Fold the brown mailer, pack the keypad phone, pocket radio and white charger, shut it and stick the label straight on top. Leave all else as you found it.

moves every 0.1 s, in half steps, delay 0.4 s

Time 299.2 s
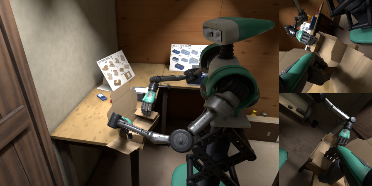C528 R515674509495599488462487408058t515510624i521583625m504583625r487583622l472585609e595640581 L474680464472592529434504425008t516467624i521443626m504443626r488441622l472439609e543637398

L515504506502474513500t501489495i499506497m500504497r500507500
L512504507503478511500t503481492i499508496m501505496r500503498
L511504506504480509500t503478491r501505498
L511504506504482509500t503477491m500504498
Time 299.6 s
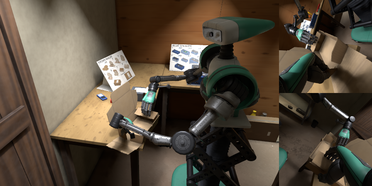C528 R515674509495599488462487408058t515510624i521583625m504583625r487583622l472585609e595640581 L475680464470591528438504422001t515464625i521449626m504447626r488446622l472444609e545638397

L509506500505490512500i500507497m500504499r501503498
L508510498507496513500t503478492r500504498
L504514497504500509500
L501518498
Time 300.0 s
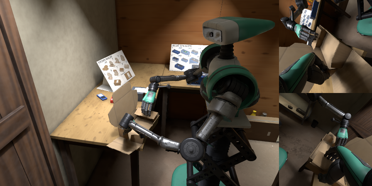C528 R515674509495599488462487408058t515510624i521583625m504583625r487583622l472585609e595640581 L477681466457587523453500412000t514464624i520452625m505449624r487449622l472450609e552642391

L498516499
hold
hold
R498506499
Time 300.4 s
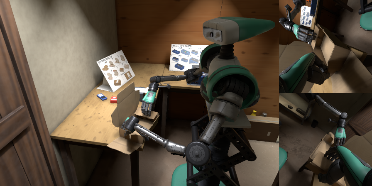C528 R515674509495599488462487408058t515510624i521583625m504583625r487583622l472585609e595640581 L478682466450583525456500410000t514464624i522452625m504450625r487449622l472451609e558644387

R497508501
R499510502
R499512502
R499514502
